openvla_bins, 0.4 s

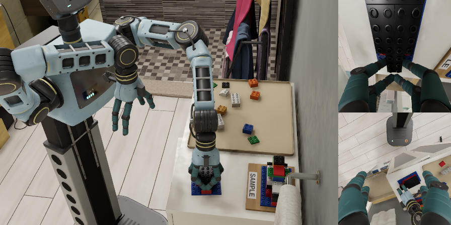R -102 9 1211, 8 76 64, 55 -57 61, 112, tips 19 -66 131, 19 66 131, -19 66 131, -19 -66 131. L 116 222 1297, 5 90 43, 100 -2 -7, 25, tips 18 20 129, 19 -21 130, -19 -6 128, -19 4 128. Base. Camera 1062, -8 -76 -64

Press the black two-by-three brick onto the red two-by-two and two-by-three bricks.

128 128 128 128 128 128 255 128 128 128 128 128 128 128 128 128 128 128 128 128 126 126 128 128 128 99 128 143 132 128 109 133 128 106 135 128 151 135 128 128 128
